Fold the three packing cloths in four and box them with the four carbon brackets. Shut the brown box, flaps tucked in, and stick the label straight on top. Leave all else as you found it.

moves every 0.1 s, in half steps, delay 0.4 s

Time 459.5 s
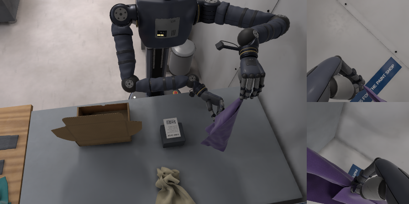C561 R581737361501511401600500501000t517542626i522554627m508551628r487547622l472549609e478735408 L585666350503574432519566573000t515456624i522449626m506456624r487454622l472451609e648673449

hold
hold
hold
hold
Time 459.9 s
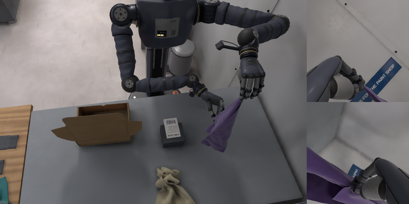C561 R581737361501511401600500501000t517542626i522554627m508551628r487547622l472549609e478735408 L585666350503574432519566573000t515456624i522449626m506456624r487454622l472451609e648673449

hold
hold
hold
hold
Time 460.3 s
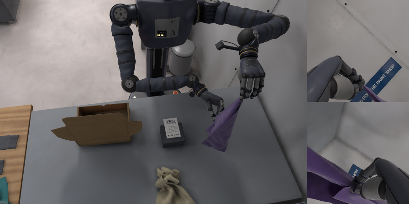C561 R581737361501511401600500501000t517542626i522554627m508551628r487547622l472549609e478735408 L585666350503574432519566573000t515456624i522449626m506456624r487454622l472451609e648673449

hold
hold
hold
hold
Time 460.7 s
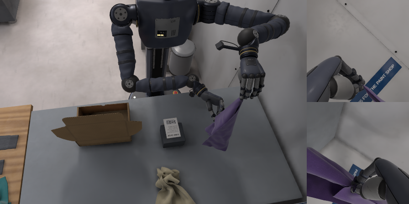C561 R581737361501511401600500501000t517542626i522554627m508551628r487547622l472549609e478735408 L585666350503574432519566573000t515456624i522449626m506456624r487454622l472451609e648673449

R498498504
R496496509
R493496514503500499500
R489494517504498500500e489494495
R488492521507496499500
R485492522507496499500
R487492522507498499500
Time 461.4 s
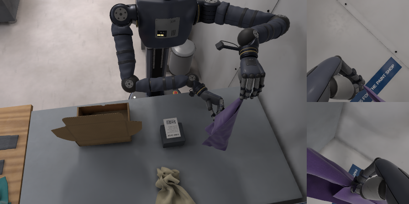C561 R581736361501511401600500501000t517542626i522554627m508551628r487547622l472549609e477735408 L585666350503574432518566573000t515456624i522449626m506456624r487454622l472451609e648673449

R487490522506498501500
R487490522506498501500
R489492519504498500500
R493494514504498500500
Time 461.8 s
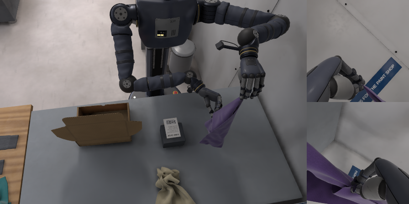C561 R579735366503515401600500503000t517542626i522554627m508551628r487547622l472549609e474735407 L585666350503574432519566573000t515456624i522449626m506456624r487454622l472451609e648673449

R494496508
hold
R499500502
hold
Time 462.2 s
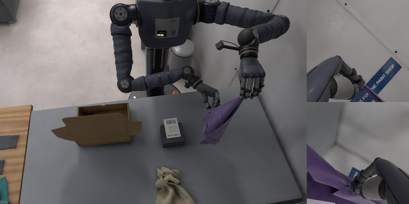C561 R576733370505519402600500505000t517542626i522554627m508551628r487547622l472549609e472734407 L585666350503574432519566573000t515456624i522449626m506456624r487454622l472451609e648673449

hold
hold
hold
hold
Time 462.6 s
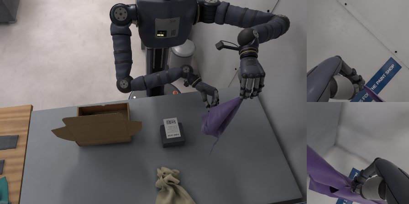C561 R576733371505521402600500505000t517542626i522554627m508551628r487547622l472549609e471734407 L585666350503574432518566573000t515456624i522449626m506456624r487454622l472451609e648673449

hold
hold
hold
hold
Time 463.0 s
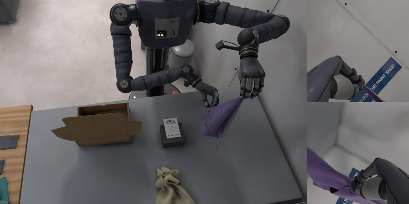C561 R576733371505520402600500505000t517542626i522554627m508551628r487547622l472549609e471734407 L585666350503574432518566573000t515456624i522449626m506456624r487454622l472451609e648673449

hold
hold
hold
hold
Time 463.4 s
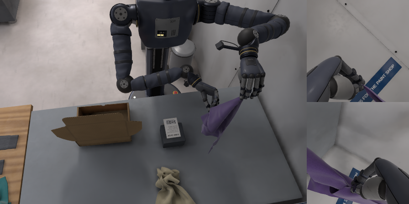C561 R576733371505521402600500505000t517542626i522554627m508551628r487547622l472549609e471734407 L585666350503574432518566573000t515456624i522449626m506456624r487454622l472451609e648673449

hold
hold
hold
hold
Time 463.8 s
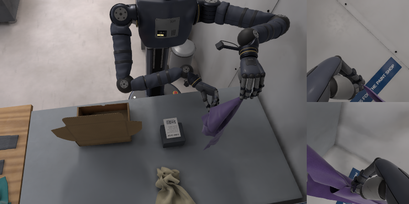C561 R576733371505521402600500505000t517542626i522554627m508551628r487547622l472549609e471734407 L585666350503574432518566573000t515456624i522449626m506456624r487454622l472451609e648673449

hold
hold
hold
hold
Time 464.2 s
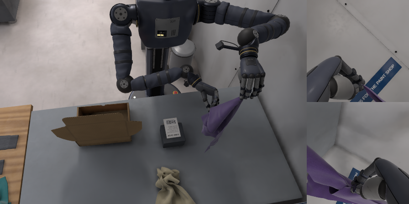C561 R576733371505521402600500505000t517542626i522554627m508551628r487547622l472549609e471734407 L585666350503574432519566573000t515456624i522449626m506456624r487454622l472451609e648673449

hold
hold
hold
hold
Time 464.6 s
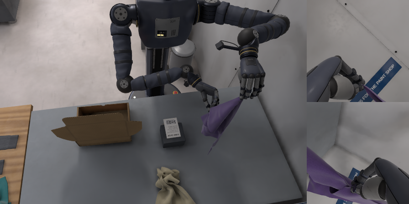C561 R576733371505521402600500505000t517542626i522554627m508551628r487547622l472549609e471734407 L585666350503574432518566573000t515456624i522449626m506456624r487454622l472451609e648673449

hold
hold
hold
hold
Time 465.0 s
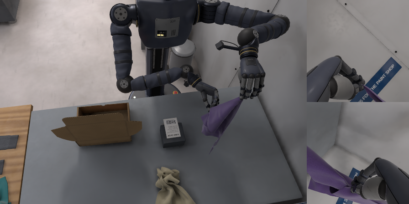C561 R576733371505521402600500505000t517542626i522554627m508551628r487547622l472549609e471734407 L585666350503574432518566573000t515456624i522449626m506456624r487454622l472451609e648673449

hold
Rm499507501r501507500l499506500
Rl499506501
Rm498507500r501507500l498508502
Rm497507500r501507500l498510502
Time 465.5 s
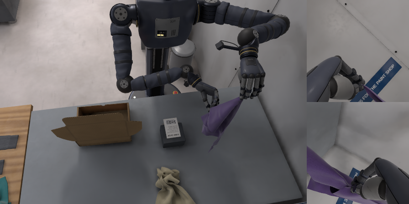C561 R576733371505521402600500505000t517542626i522554627m508551628r487547622l472549609e471734407 L585666350503574432518566573000t515456624i522449626m506456624r487454622l472451609e648673449

Rm497507499r500506499l499509501
Rm498507499r500506499l500508500
Rm499507499r500507500l501509500
Rm500507498r500509500l501509500
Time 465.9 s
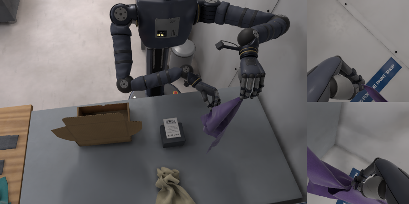C561 R576733371505521402600500505000t513551623i522554627m507563629r488555622l470556611e471734407 L585666350503574432518566573000t515456624i522449626m506456624r487454622l472451609e648673449

Rm500507498r500509500l501510499
Rm500507498r499509500l502509499
Rm500503498r499510500l502509498
Rr499509500l501508499
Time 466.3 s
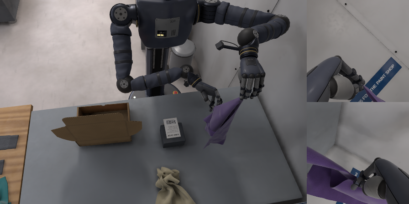C561 R576733371505521402600500505000t510564617i521545623m504574629r489565621l470568611e471734407 L585666350503574432519566573000t515456624i522449626m506456624r487454622l472451609e648673449

hold
hold
hold
hold
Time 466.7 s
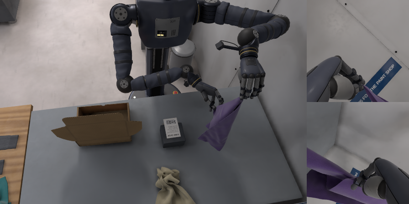C561 R576733371505521402600500505000t510565616i521545623m504581626r488577621l472579610e471734407 L585666350503574432518566573000t515456624i522449626m506456624r487454622l472451609e648673449

hold
hold
hold
hold
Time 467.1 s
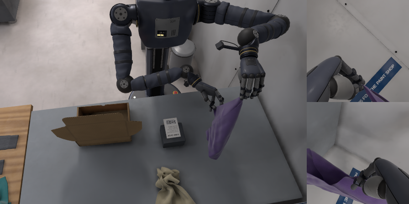C561 R576733371505521402600500505000t510565615i521545623m504580626r487581621l472583610e471735407 L585666350503574432518566573000t515456624i522449626m506456624r487454622l472451609e648673449

hold
hold
hold
hold
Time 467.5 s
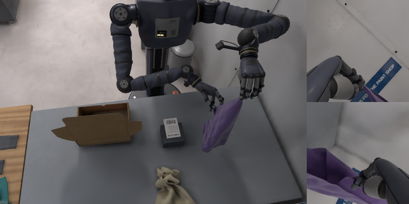C561 R576733371505521402600500505000t510565615i521545623m504580626r487581621l472583610e471735407 L585666350503574432518566573000t515456624i522449626m506456624r487454622l472451609e648673449

hold
hold
hold
hold
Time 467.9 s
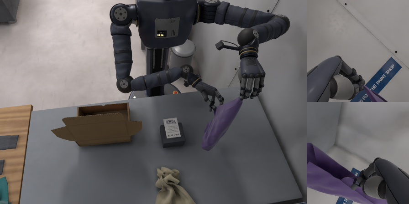C561 R576733371505521402600500505000t510565615i521545623m504580626r487581621l472583610e471735407 L585666350503574432518566573000t515456624i522449626m506456624r487454622l472451609e648673449

hold
hold
hold
hold
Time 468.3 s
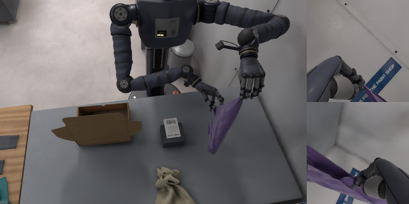C561 R576733371505521402600500505000t510565615i521545623m504580626r487581621l472583610e471734407 L585666350503574432518566573000t515456624i522449626m506456624r487454622l472451609e648673449

hold
hold
hold
hold
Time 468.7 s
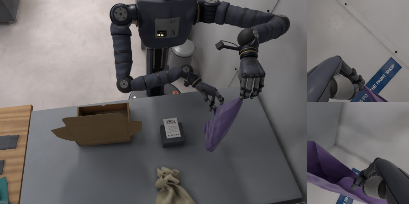C561 R576733371505521402600500505000t510565615i521545623m504580626r487581621l472583610e471734407 L585666350503574432518566573000t515456624i522449626m506456624r487454622l472451609e648673449

hold
hold
hold
hold
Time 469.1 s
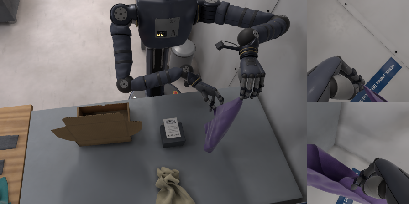C561 R576733371505521402600500505000t510565615i521545623m504580626r487581621l472583610e471734407 L585666350503574432518566573000t515456624i522449626m506456624r487454622l472451609e648673449

hold
hold
hold
hold
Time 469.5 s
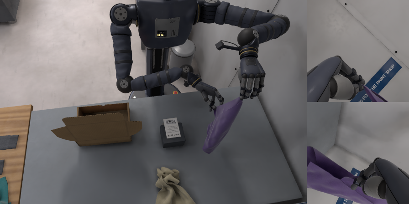C561 R576733371505521402600500505000t510565615i521545623m504580626r487581621l472583610e471734407 L585666350503574432518566573000t515456624i522449626m506456624r487454622l472451609e648673449

hold
hold
hold
hold
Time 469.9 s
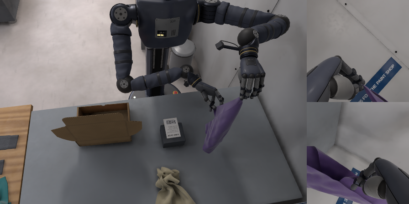C561 R576733371505521402600500505000t510565615i521545623m504580626r487581621l472583610e471734407 L585666350503574432518566573000t515456624i522449626m506456624r487454622l472451609e648673449

hold
hold
hold
hold
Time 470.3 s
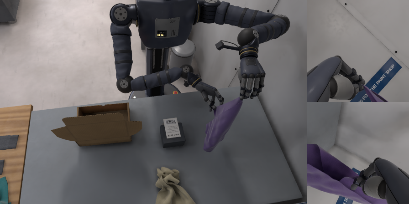C561 R576733371505521402600500505000t510565615i521545623m504580626r487581621l472583610e471734407 L585666350503574432518566573000t515456624i522449626m506456624r487454622l472451609e648673449

hold
hold
hold
hold
